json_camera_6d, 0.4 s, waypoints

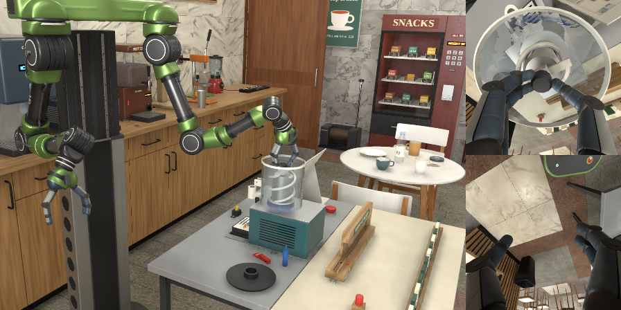R -514 187 1388, 10 98 16, 73 -18 66, 100, tips 0 -59 145, 12 58 147, -12 58 146. L 202 37 1752, -6 96 28, 93 -5 37, 24, tips 0 20 144, 12 -21 146, -12 -21 146. Base. Camera 1623, 3 -96 -29
{"right": {"position": [-0.514, 0.187, 1.388], "rotation": [-0.674, -0.055, 0.737, 0.732, -0.182, 0.656], "gripper": 0.100, "thumb": [0.000, -0.059, 0.145], "index": [0.012, 0.058, 0.147], "middle": [-0.012, 0.058, 0.146]}, "left": {"position": [0.202, 0.037, 1.752], "rotation": [-0.365, -0.277, 0.889, 0.929, -0.051, 0.366], "gripper": 0.024, "thumb": [0.000, 0.020, 0.144], "index": [0.012, -0.021, 0.146], "middle": [-0.012, -0.021, 0.146]}, "base": [0.000, 0.000, 0.000]}

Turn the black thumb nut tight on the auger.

{"right": {"position": [-0.515, 0.187, 1.388], "rotation": [-0.674, -0.054, 0.737, 0.732, -0.183, 0.656], "gripper": 0.101, "thumb": [0.000, -0.060, 0.145], "index": [0.012, 0.058, 0.147], "middle": [-0.012, 0.058, 0.146]}, "left": {"position": [0.202, 0.036, 1.752], "rotation": [-0.170, -0.288, 0.942, 0.984, 0.009, 0.180], "gripper": 0.010, "thumb": [0.000, 0.006, 0.139], "index": [0.012, -0.007, 0.142], "middle": [-0.012, -0.009, 0.142]}, "base": [0.000, 0.000, 0.001]}
